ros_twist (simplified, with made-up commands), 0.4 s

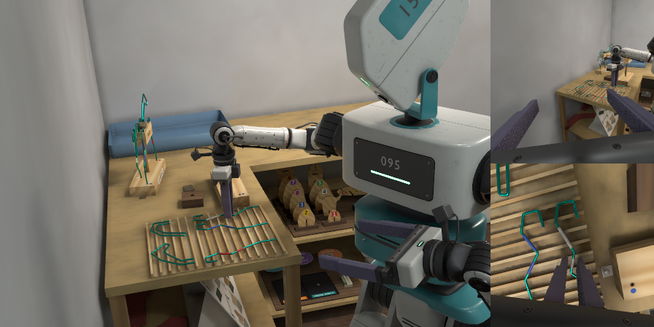R 137 -608 847, 0 0 -100, -77 -63 0, 17. L 349 54 1089, 16 -98 -15, -98 -17 8, 128. Base. Camera 1067 683 1639, -57 -73 -37, -77 64 -7

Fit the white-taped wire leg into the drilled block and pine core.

right_twist: {linear: {x: 0.000, y: 0.000, z: -0.005}, angular: {x: 0.00, y: 0.00, z: 0.00}}
right_gripper: {position: 0.000}
left_twist: {linear: {x: 0.000, y: 0.000, z: 0.000}, angular: {x: 0.00, y: 0.00, z: 0.00}}
left_gripper: {position: 0.128}
cmd_vel: {linear: {x: 0.000, y: 0.000}, angular: {z: 0.000}}
